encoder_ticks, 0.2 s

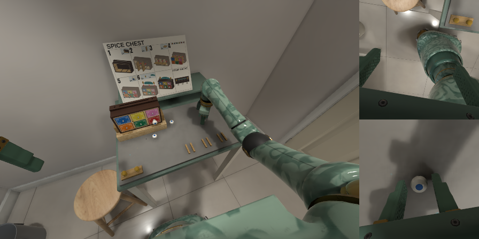R joints 47 19 -21 78 85 -142 17, 551 -273 839, -1 -1 -100, -81 58 1, 38. L joints 147 69 -109 136 161 -119 106, 307 275 1125, 0 0 -100, 0 -100 0, 110. Torso joints 312. Base. Head -16 48. Camera 152 -21 1346, 64 -18 -74, -27 -96 0
2584,2268,1809,2932,3011,436,2238,38,3718,2838,803,3601,3877,694,3259,110,312,0,0,2048,1869,2595

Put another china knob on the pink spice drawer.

2581,2270,1808,2941,3009,438,2240,0,3718,2838,803,3601,3877,694,3259,110,312,0,0,2048,1871,2596
